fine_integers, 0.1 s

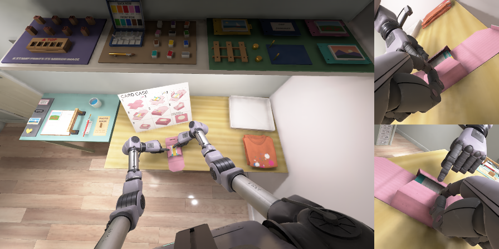R 423 -24 6, -13 21 -97, 7 98 20, 0, tips 32 78 94, 26 110 122, 5 40 64, -11 38 58, -27 36 55. L 419 138 23, 0 -21 -98, 5 98 -21, 0, tips 33 -78 94, 27 -111 121, 5 -40 64, -11 -38 58, -27 -36 55. Base. Camera 215 -13 928, 36 -9 -93, -24 -97 0
42315,-2364,633,-873,-29860,-3058,0,3208,7779,9430,2644,11005,12171,500,3999,6382,-1126,3779,5842,-2679,3596,5482,41853,13821,2337,763,31205,-3395,0,3284,-7840,9435,2651,-11064,12098,500,-3995,6374,-1123,-3750,5835,-2688,-3638,5467,0,0,0

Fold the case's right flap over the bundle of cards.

41987,-2789,-10,-919,-29905,-2661,0,3197,7760,9459,2545,9624,12566,500,4001,6374,-1111,3783,5834,-2650,3604,5474,40900,12188,1857,902,30154,-3758,0,3280,-7845,9432,2636,-11126,12076,500,-3997,6366,-1104,-3755,5827,-2663,-3645,5459,-10,-12,-2
